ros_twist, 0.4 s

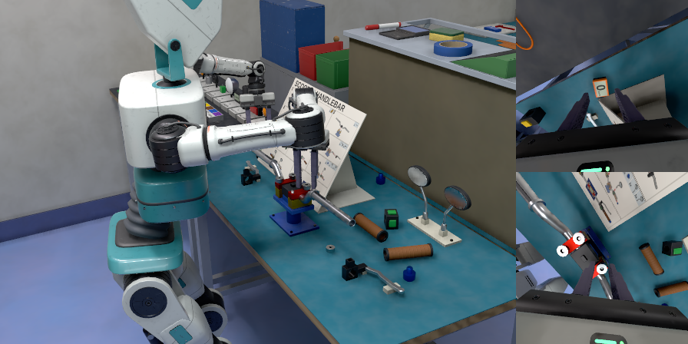R 429 15 146, 0 0 -100, 88 -48 1, 34. L 395 613 73, -2 -26 -97, 100 -5 -1, 62. Base. Camera 40 -1574 930, 14 90 -41, 98 -17 -5

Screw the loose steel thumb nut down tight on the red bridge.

right_twist: {linear: {x: 0.000, y: 0.000, z: 0.000}, angular: {x: 0.00, y: 0.00, z: -1.81}}
right_gripper: {position: 0.004}
left_twist: {linear: {x: 0.000, y: 0.000, z: 0.000}, angular: {x: 0.00, y: 0.00, z: 0.00}}
left_gripper: {position: 0.062}
cmd_vel: {linear: {x: 0.000, y: 0.000}, angular: {z: 0.000}}
